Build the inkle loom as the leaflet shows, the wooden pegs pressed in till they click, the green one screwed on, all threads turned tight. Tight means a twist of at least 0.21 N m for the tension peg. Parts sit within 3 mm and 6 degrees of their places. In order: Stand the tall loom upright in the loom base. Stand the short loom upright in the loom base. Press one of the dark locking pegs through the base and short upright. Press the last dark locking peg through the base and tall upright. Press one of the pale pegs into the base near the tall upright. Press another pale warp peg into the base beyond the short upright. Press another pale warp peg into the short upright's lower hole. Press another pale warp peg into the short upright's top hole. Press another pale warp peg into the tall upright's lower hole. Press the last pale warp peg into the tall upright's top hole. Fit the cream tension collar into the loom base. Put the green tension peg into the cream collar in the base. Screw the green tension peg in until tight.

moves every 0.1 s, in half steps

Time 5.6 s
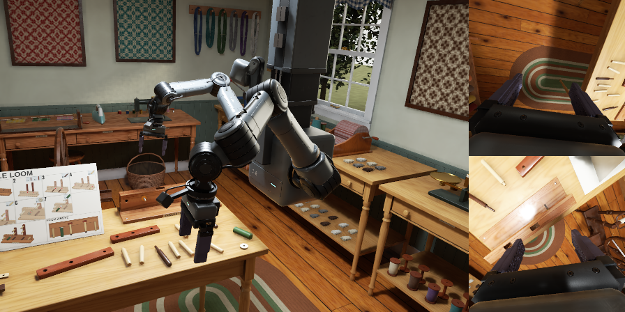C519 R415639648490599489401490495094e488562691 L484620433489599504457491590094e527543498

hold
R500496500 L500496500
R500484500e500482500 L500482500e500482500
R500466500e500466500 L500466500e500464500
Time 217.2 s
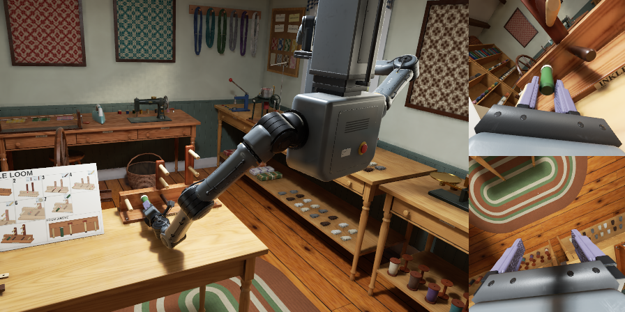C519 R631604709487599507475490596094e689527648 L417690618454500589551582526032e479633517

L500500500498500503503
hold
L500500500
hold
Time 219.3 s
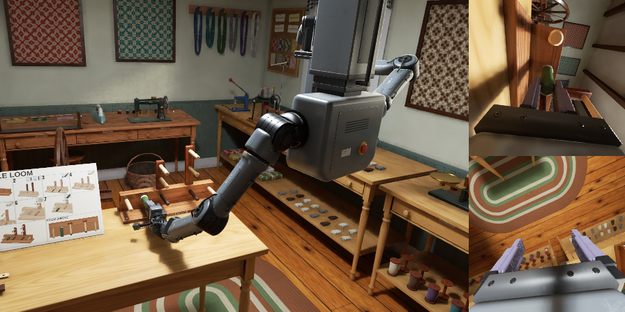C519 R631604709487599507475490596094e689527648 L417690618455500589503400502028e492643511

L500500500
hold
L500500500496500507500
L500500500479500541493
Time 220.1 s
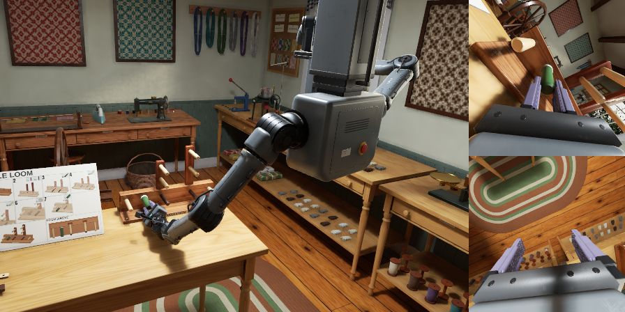C519 R631604709487599507475490596094e689527648 L417691618455500589563430532027e487639512

L500498500450500598500
L500500500449502600500
L500500500449502600500
L500502500450500598500
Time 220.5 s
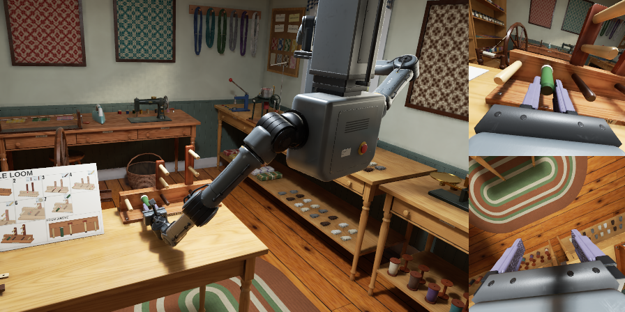C519 R631604709487599507475490596094e689527648 L417690618455501589589506545028e482636513

L500500500451500599510
L500500500450502598504
L499500502454502591497
L499500502471500555500
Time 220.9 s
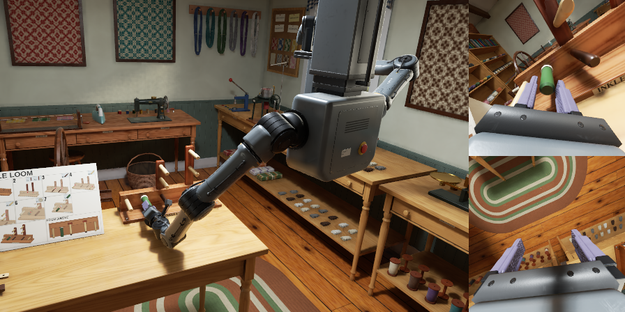C519 R631604709487599507475490596094e689527648 L416690618455500589557577529034e479633517

L502500501489500519500
hold
hold
hold
hold
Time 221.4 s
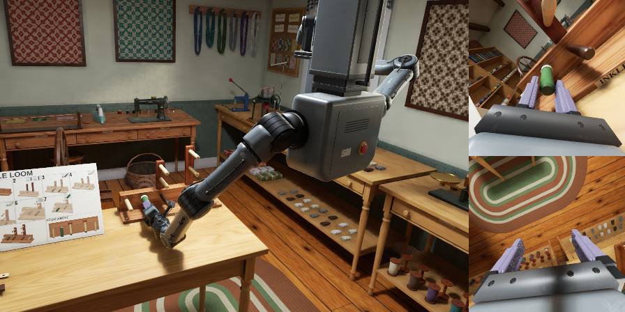C519 R631604709487599507475490596094e689527648 L417690618455500589550583525035e478633517

hold
L509500484500500500513
L518498464501500498500
L528490442504500493500
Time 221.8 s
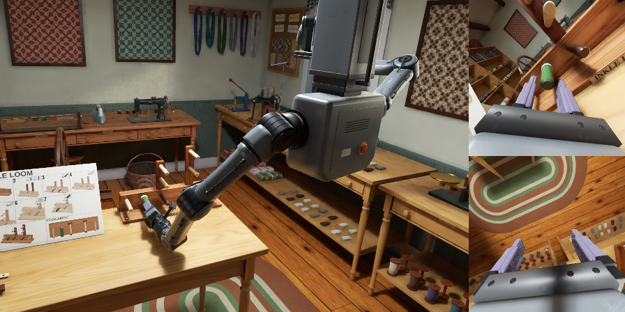C519 R631604709487599507475490596094e689527648 L419690612455501589551582525048e478632513

L533474436508500486500
L529458445513500477500
L520444461516500472500
L518442469517500470500
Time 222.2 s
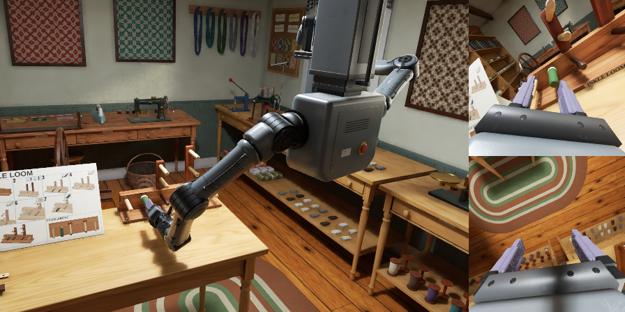C519 R631603709487599507475490596094e689527648 L425680601454500589565569533048e475623497

L517446470516502472500
L513458477513502477500
L506470485509500484500
L504486493
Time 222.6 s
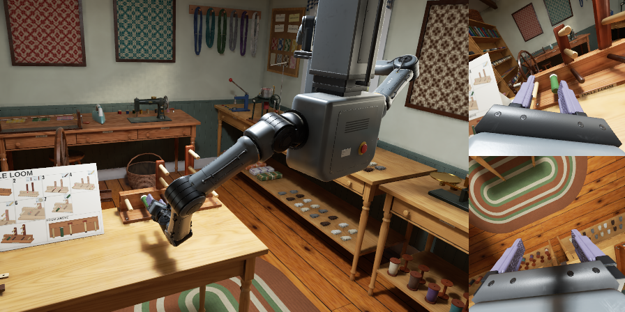C519 R631604709487599507475490596094e689527648 L428672597455500589574555538048e473615489

hold
L500500500500500500500
hold
hold
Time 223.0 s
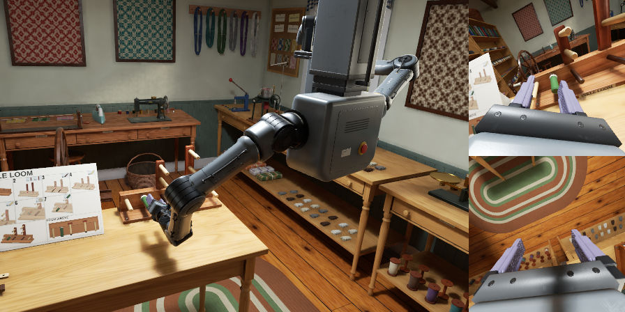C519 R631604709487599507475490596094e689527648 L428672597455500589575555538048e473614489

hold
hold
hold
hold
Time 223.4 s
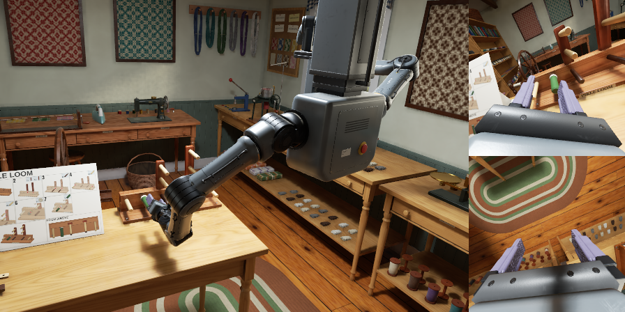C519 R631604709487599507475490596094e689527648 L428672597455500589575555538048e473614489

done
